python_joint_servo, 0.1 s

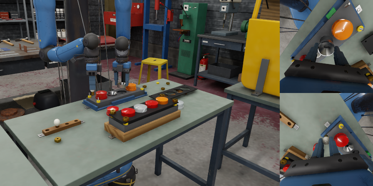R joints -27 -10 124 0 -114 -39, 330 -89 122, 0 0 -100, -91 41 0, 21. L joints -30 -22 128 0 -106 -14, 266 110 91, 1 0 -100, 70 72 0, 52. Torso joints 769. Base. Camera 1415 -510 525, -79 51 -35, 53 85 3
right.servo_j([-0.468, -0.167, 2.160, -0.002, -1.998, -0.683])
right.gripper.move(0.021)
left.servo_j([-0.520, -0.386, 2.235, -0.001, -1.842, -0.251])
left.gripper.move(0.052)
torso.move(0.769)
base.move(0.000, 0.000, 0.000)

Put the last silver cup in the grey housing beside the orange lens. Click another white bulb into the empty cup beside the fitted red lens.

right.servo_j([-0.477, -0.163, 2.154, 0.003, -1.995, -0.673])
right.gripper.move(0.012)
left.servo_j([-0.517, -0.392, 2.240, -0.002, -1.843, -0.255])
left.gripper.move(0.046)
